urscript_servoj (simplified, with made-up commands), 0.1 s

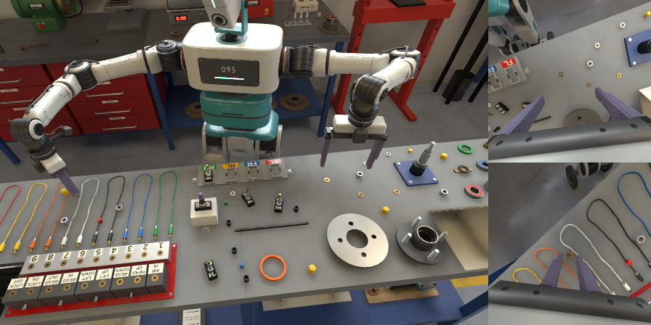R joints 85 64 -82 72 87 -92 42, 501 -491 38, 0 1 -100, 57 82 1, 34. L joints 134 80 -118 114 -77 101 -142, 362 397 142, 0 0 -100, -7 100 0, 128. Torso joints 352. Base. Camera 1007 204 797, -67 -13 -73, -16 99 -3
right: servoj([1.4853, 1.1247, -1.4369, 1.2582, 1.5267, -1.6135, 0.7379])
right: rq_move(188)
left: servoj([2.3431, 1.3960, -2.0660, 1.9939, -1.3440, 1.7658, -2.4808])
left: rq_move(0)
set_torso([0.352])
set_base([0.000, 0.000, 0.0000])

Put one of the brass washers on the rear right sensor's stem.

right: servoj([1.4816, 1.1274, -1.4380, 1.2682, 1.5219, -1.6061, 0.7449])
set_base([0.000, 0.000, -0.0001])
